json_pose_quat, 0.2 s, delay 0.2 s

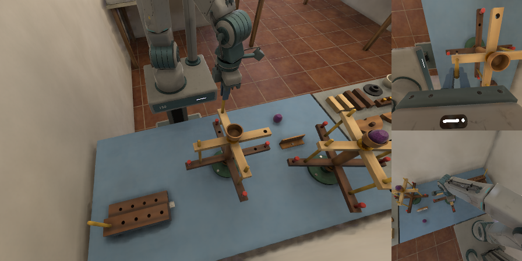R 361 172 342, 1 0 -100, 100 0 1, 12. Base. Camera 767 -11 799, -53 9 -84, 24 97 -5
{"arm": {"position": [0.361, 0.172, 0.342], "rotation": [0.004, 0.707, 0.707, 0.001], "gripper": 0.012}, "base": [0.000, 0.000, 0.000]}

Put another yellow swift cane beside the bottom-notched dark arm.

{"arm": {"position": [0.363, 0.172, 0.290], "rotation": [0.004, 0.708, 0.706, 0.002], "gripper": 0.011}}
